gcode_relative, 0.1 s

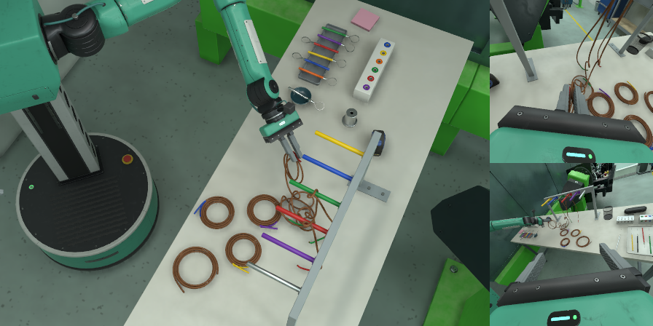R 549 -28 1291, 20 88 -44, 93 -31 -20, 110. L 481 725 1009, 80 22 -56, 26 -97 -1, 10. Camera 1164 370 2454, -44 13 -89, 31 95 -1

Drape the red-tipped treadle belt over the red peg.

T2 G91 G1 X11.3 Y-9.7 Z12.4 A0.0 B-0.2 C3.5 S0.0
